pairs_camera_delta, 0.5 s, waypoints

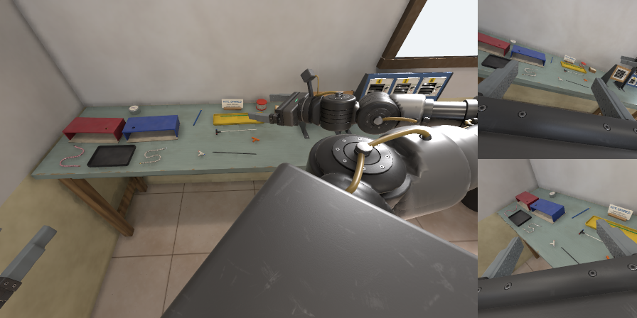R 75 -160 595, -77 -23 60, 59 -60 53, 110. L -366 123 322, 11 -69 71, 98 -3 -19, 110. Camera 649, 0 -67 -75

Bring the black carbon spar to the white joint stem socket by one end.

R: position x=-5 y=+8 z=+30 rotation rx=-1.7 ry=+0.7 rz=-6.6 grip=-44
